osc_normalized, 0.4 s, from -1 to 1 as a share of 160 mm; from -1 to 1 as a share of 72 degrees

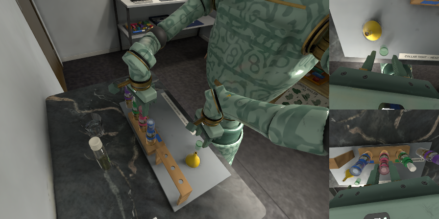R 505 -14 154, 1 0 -100, 19 -98 0, 26. L 330 151 73, 0 0 -100, -16 -99 0, 46. Base. Camera 645 370 607, -35 -57 -74, -88 47 6

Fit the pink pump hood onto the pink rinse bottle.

[0.001, 0.002, 0.141, 0.000, 0.000, 0.000, 0.72, 0.000, 0.000, 0.000, 0.000, 0.000, 0.000, 0.16, 0.000, 0.000, 0.000]
